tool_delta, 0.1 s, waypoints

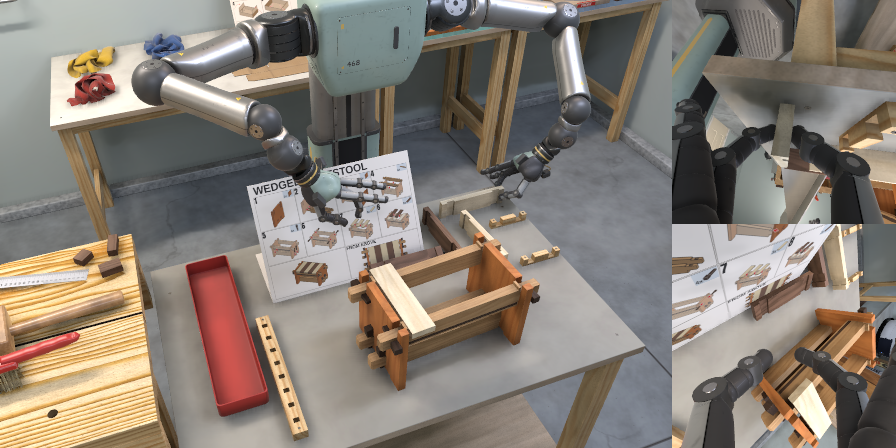R 3 915 1096, 57 82 5, 82 -57 0, 22, tips 0 -21 145, 23 103 129, 0 18 147, -23 102 129. L 448 1108 1421, -64 77 -9, 25 10 -96, 9, tips 0 14 144, 23 -87 141, 0 -13 146, -23 -85 142. Base. Camera 1995, -2 65 76, 100 3 0

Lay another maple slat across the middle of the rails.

R500500500499500499499t500500500r500500500 L489500492503507496491t500472483i500497498m500541471r500496497 B499501500
